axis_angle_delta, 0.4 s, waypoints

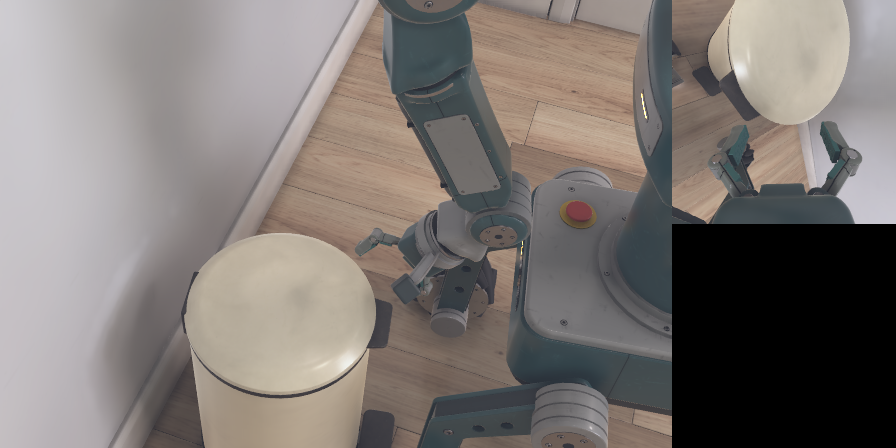R 365 73 441, 59 -2 -80, 77 -27 58, 70. Camera 320 786 1390, 9 -63 -77, -98 -20 4

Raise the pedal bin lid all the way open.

position: -3.9 1.1 -2.8; rotation: -0.49 -0.45 0.75 20.4
